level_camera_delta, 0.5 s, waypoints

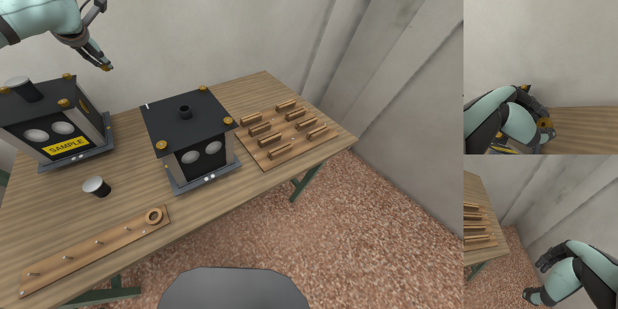R 428 177 253, 0 100 0, 60 0 80, 36, tips 12 15 104, 17 64 105, 4 64 105. L -370 225 501, 17 93 34, 89 0 -45, 16, tips 12 -24 104, 18 -51 105, 4 -54 105. Base. Head 2 42. Camera 1299, -1 80 60, 100 1 0

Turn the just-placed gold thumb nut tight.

R500500500500500500499t500499500i500500500m500500500 L500497500500500500485t502483495i499510496m500506498 B500500500 E501500
